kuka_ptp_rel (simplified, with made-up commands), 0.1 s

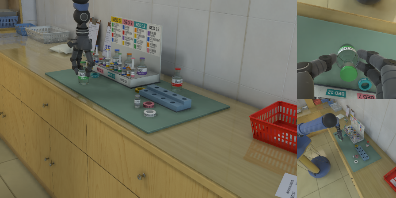R joints 4 114 -29 133 -56 2 71, 406 -590 79, 1 0 -100, 57 82 0, 42, tips 0 -32 176, 15 33 178, -15 32 178. Torso joints 662. Base. Camera -1157 -1157 544, 93 14 -34, 17 -99 4

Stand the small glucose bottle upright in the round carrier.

PTP_REL {A1 -0.91, A2 0.62, A3 2.32, A4 -0.47, A5 -0.57, A6 1.52, A7 0.51}
GRIP(26.9)
SET_index({index_x 0.0, index_y -1.7, index_z -0.1})
